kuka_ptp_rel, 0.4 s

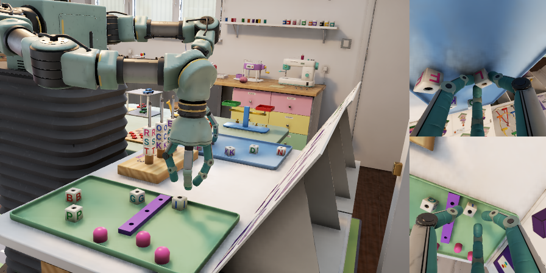R joints 80 28 -79 59 114 -110 74, 631 -263 72, 0 0 -100, 99 -15 0, 33, tips 0 -39 147, 15 8 147, -15 9 146. L joints 96 29 -127 121 81 -94 77, 483 200 29, 40 29 -87, -59 81 0, 22, tips 0 30 148, 12 -8 148, -10 -7 148. Torso joints 346. Base. Camera 960 -946 395, -38 88 -28, 91 41 5

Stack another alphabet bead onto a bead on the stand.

R: PTP_REL {A1 -0.01, A2 0.07, A3 0.01, A4 0.08, A5 0.00, A6 0.02, A7 0.00}
R: GRIP(32.8)
L: PTP_REL {A1 8.21, A2 -2.04, A3 2.69, A4 4.96, A5 8.43, A6 -1.56, A7 -1.71}
L: GRIP(7.1)
